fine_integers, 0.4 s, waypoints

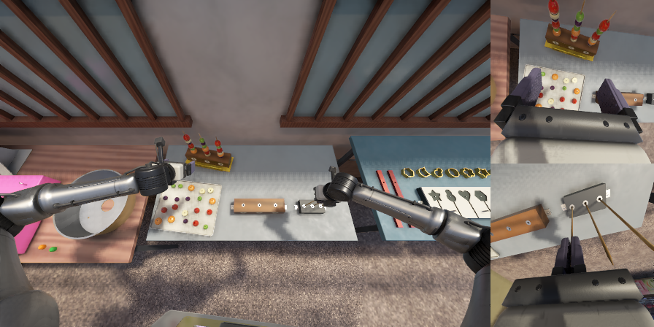R 424 -296 240, 2 1 -100, 0 -100 -1, 3. L 463 287 365, 63 1 -78, 2 -100 0, 94. Base. Head 6 64. Camera 221 6 940, 43 4 -90, 10 -99 0
42444,-29619,24048,-31290,-10,-381,301,46323,28650,36527,-29569,-236,-10443,9400,0,0,0,1009,11221

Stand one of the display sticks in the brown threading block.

42249,-28856,29955,-31287,-3,-371,0,46308,28631,36514,-29569,-235,-10443,9400,1,-9,0,1025,11216
